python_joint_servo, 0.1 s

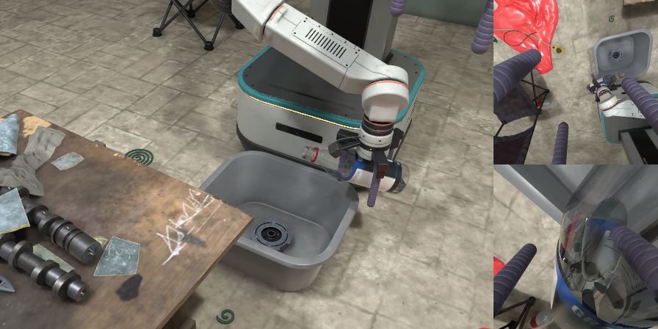R joints 59 -11 74 69 -92 -83 112, 410 231 213, -2 3 -100, 0 -100 -3, 100. L joints 146 9 -1 79 15 -79 20, 674 322 703, 0 0 -100, 0 -100 0, 116. Torso joints 328. Camera 1233 349 890, -69 -36 -63, -48 88 3
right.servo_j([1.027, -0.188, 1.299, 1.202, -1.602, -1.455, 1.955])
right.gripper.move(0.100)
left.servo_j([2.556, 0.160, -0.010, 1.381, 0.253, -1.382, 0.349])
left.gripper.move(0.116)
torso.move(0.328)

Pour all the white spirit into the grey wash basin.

right.servo_j([0.999, -0.140, 1.340, 1.224, -1.614, -1.371, 1.872])
right.gripper.move(0.097)
